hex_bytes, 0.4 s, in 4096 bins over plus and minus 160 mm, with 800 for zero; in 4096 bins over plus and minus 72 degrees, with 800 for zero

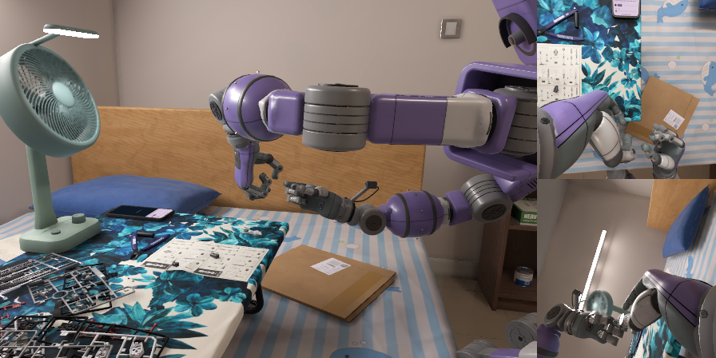R 58 253 972, -68 -39 -61, -66 -2 75, 2, tips 15 35 124, 16 61 126, 6 44 74, -10 40 66. L 18 241 932, 77 51 37, 51 -85 11, 10, tips 18 -29 106, 18 -65 108, 7 -44 74, -10 -40 66. Camera 563, 0 24 97, 100 -1 0

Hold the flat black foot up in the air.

8068027D2800800800FFF8017EB8027F97F9805800800800800800800801800801800800800E56800800800800800800800800800800800800
